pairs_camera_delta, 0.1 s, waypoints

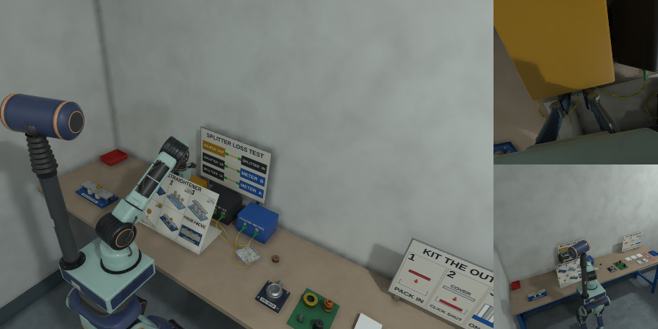R -358 171 1777, -8 84 54, 84 34 -41, 26. Base. Camera 1977, 8 -85 -53

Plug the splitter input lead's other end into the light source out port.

position x=+0 y=-3 z=-2 rotation rx=+0.0 ry=+0.1 rz=+0.0 | base forward=+0 left=+0 turn_left=+0.0
